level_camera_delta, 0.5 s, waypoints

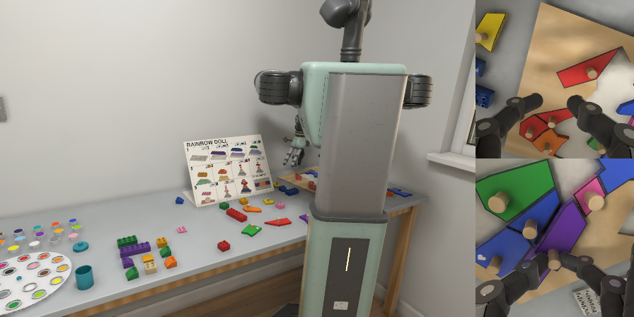R 565 559 1573, 19 98 9, -19 -6 98, 7, tips 0 -14 145, 23 86 142, 0 11 147, -23 83 143. L 335 497 1535, -4 100 -5, 62 6 78, 24, tips 0 22 145, 23 -103 129, 0 -20 147, -23 -103 129. Base. Camera 608, 1 30 95, 100 -3 0

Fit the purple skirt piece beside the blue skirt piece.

R501504499501501500493t500505498i500505496m500491496r500500500 L500500501t500500500i500500500m500500500r500500500 B500500500
